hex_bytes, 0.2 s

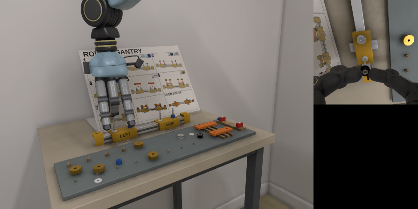R -137 187 633, 0 100 -1, 32 -1 -95, 10, tips 0 -18 158, 30 111 168, 0 15 160, -30 113 166. Camera 272, -1 26 97, 100 5 0

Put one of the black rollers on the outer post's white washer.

8007FD848800800800FFF800800800800800800800800800800800800
